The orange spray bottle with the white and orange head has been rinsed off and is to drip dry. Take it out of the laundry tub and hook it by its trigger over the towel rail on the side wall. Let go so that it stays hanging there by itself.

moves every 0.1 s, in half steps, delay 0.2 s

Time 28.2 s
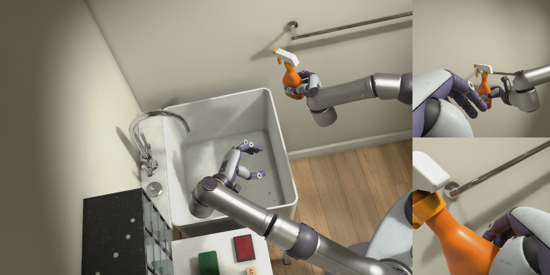C558 R525843514435548559566497575044t517518637i525579638m505580638r486579634 L486808409574563526510528405060t517487636i526410638m505411638r485410634

R544492535516532510500
R546494535516532510500
R552496534516532512500
R554500536514532510500
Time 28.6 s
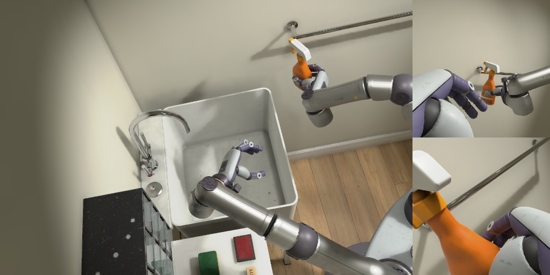C558 R535841522449536578582495557044t517518637i525579638m506580638r486579634 L486808409574563526510528405060t517487636i526410638m505411638r485410634

R558500535514534510500
R564504534513534508500
R564508530513532506500
R557510525509528505500
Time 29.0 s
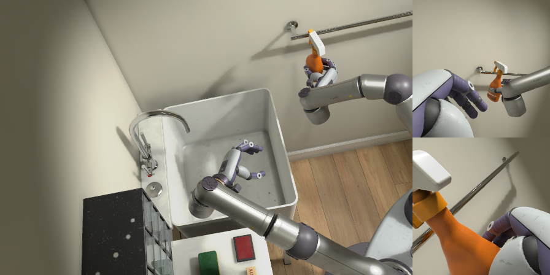C558 R549841530468524592594496534044t517518637i525579638m505580638r486579634 L486808409574563526510528405060t517487636i526410638m506411638r485410634

R550510520507524505500
R539508514505518503500
R524506508502512502500
R511500502
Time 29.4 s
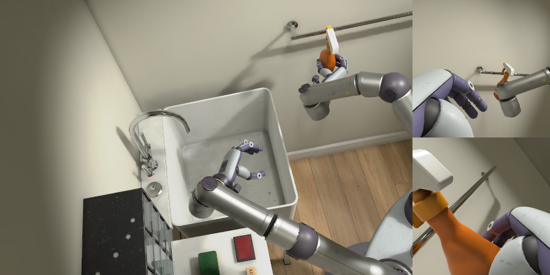C558 R561843535484518597599498517044t517518637i525579638m506580638r486579634 L486808409574563526510528405060t517487636i526410638m506411638r485410634

hold
hold
hold
R497496521
R495494543500498500500
